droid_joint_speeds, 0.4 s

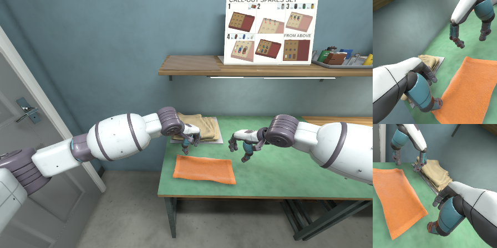R joints 94 67 -79 119 56 -53 35, 675 -251 885, 0 -1 -100, 91 41 0, 51, tips 22 22 153, 30 94 155, 6 94 155. L joints 91 36 -74 108 49 -65 36, 718 -22 883, 1 0 -100, -81 59 -1, 51, tips 21 -22 153, 30 -94 155, 6 -94 154. Torso joints 435. Base. Head 0 37. Camera 223 0 1403, 80 0 -60, 0 -100 0

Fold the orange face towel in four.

[0.03, 0.14, -0.01, -0.04, 0.55, 0.21, -0.88, 0.56, 0.000, 0.000, 0.000, 0.000, 0.000, 0.000, 0.000, 0.000, 0.000, 0.06, -0.06, -0.02, -0.08, 0.34, 0.15, -0.56, 0.57, 0.000, 0.000, 0.000, 0.000, 0.000, 0.000, 0.000, 0.000, 0.000, 0.000, 0.000, 0.000, 0.000, 0.00, 0.00]
